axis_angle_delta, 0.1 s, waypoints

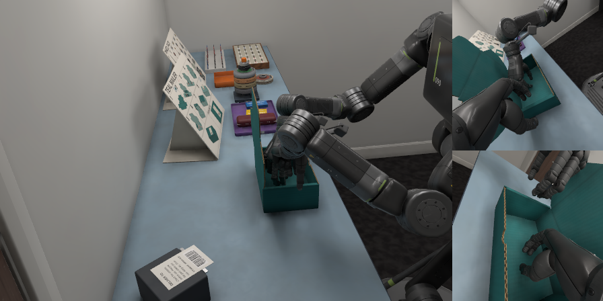R 486 -20 917, 0 -1 -100, 46 89 -1, 24, tips 14 27 124, 24 65 125, 6 67 125, -9 40 66, -21 39 59. L 463 130 1015, -4 -2 -100, -16 99 -1, 49, tips 15 -16 125, 24 -80 126, 6 -79 126, -10 -41 62, -22 -40 57. Base. Camera 558 1051 1617, 8 -87 -48, -100 -4 -8

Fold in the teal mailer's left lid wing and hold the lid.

right position: -0.2 -0.1 -1.6; rotation: -0.71 0.50 -0.50 1.7; gripper: 3.4; thumb: -0.1 -0.2 0.1; index: 0.1 1.2 0.2; middle: 0.1 0.4 0.2; ring: 0.0 0.0 0.0; little: 0.0 0.0 -0.1
left position: -0.1 1.8 0.9; rotation: -0.13 0.39 0.91 10.4; gripper: 5.0; thumb: 0.0 0.1 0.0; index: 0.0 0.1 0.0; middle: 0.0 0.0 0.0; ring: 0.0 0.1 0.3; little: 0.0 0.0 0.2
base: 0.0 0.0 0.0
